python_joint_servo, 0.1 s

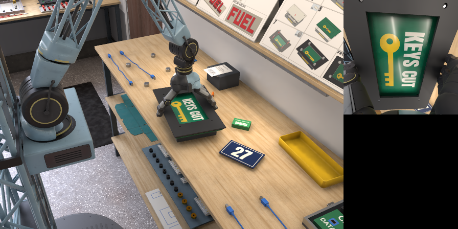R joints -2 26 9 125 -10 27 24, 581 82 52, 4 0 -100, 99 -11 4, 152, tips 0 -112 162, 30 110 164, 0 111 164, -30 112 164. Torso joints 487. Camera 98 -1019 869, 29 77 -57, 93 -37 -2
arm.servo_j([-0.027, 0.447, 0.157, 2.188, -0.170, 0.474, 0.423])
arm.gripper.move(0.152)
arm.move_thumb(0.000, -0.112, 0.162)
arm.move_index(0.030, 0.110, 0.164)
arm.move_middle(0.000, 0.111, 0.164)
arm.move_ring(-0.030, 0.112, 0.164)
torso.move(0.487)

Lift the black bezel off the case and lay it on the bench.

arm.servo_j([-0.025, 0.441, 0.159, 2.187, -0.168, 0.481, 0.421])
arm.move_thumb(0.000, -0.100, 0.169)
arm.move_index(0.030, 0.102, 0.169)
arm.move_middle(0.000, 0.103, 0.169)
arm.move_ring(-0.030, 0.105, 0.168)
